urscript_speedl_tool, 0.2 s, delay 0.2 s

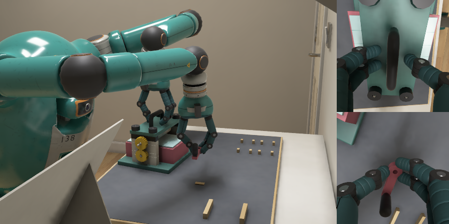R 69 383 1017, 4 99 10, 100 -5 8, 8, tips 0 -12 145, 12 11 147, -12 13 147. L -43 345 1163, 0 100 0, -89 0 45, 30, tips 0 24 145, 12 -24 147, -12 -23 147. Base. Camera 1285, -1 27 96, 100 2 0

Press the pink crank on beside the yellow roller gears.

speedl(in_tool([0.012, -0.085, -0.014, -0.30, 0.64, 0.06]), a=5) # right
rq_move(255) # right
set_thumb([0.000, 0.000, 0.000]) # right
set_index([0.000, 0.000, 0.000]) # right
set_middle([0.000, 0.000, 0.000]) # right
speedl(in_tool([0.000, 0.000, 0.000, 0.00, 0.00, 0.00]), a=5) # left
rq_move(179) # left
set_thumb([0.000, 0.000, 0.000]) # left
set_index([0.000, 0.000, 0.000]) # left
set_middle([0.000, 0.000, 0.000]) # left
set_base([0.000, 0.000, 0.00])
